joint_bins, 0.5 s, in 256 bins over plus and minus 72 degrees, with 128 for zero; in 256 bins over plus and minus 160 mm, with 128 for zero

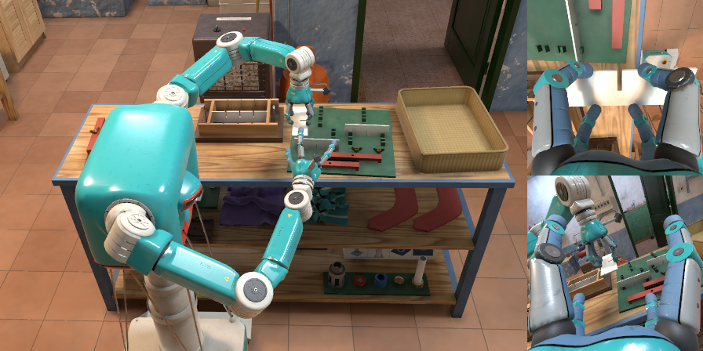R joints 61 26 -56 95 -34 9 -103, 477 127 273, 17 97 17, 40 9 -91, 126, tips 0 -73 123, 72 0 123, 0 72 123, -72 0 123. L joints 78 79 -58 103 -79 99 -4, 445 362 219, 0 1 -100, 68 -74 -1, 64, tips 0 42 123, 41 0 123, 0 -35 123, -33 0 123. Torso joints 418. Base. Camera 429 -1112 1240, -6 75 -65, 100 4 -4

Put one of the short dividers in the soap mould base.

127 123 124 120 111 148 106 255 128 128 128 128 128 128 128 128 128 128 128 128 128 128 128 128 128 128 128 100 128 128 128 128 128 128 128 128 128 128 128 128 128 128 128 128
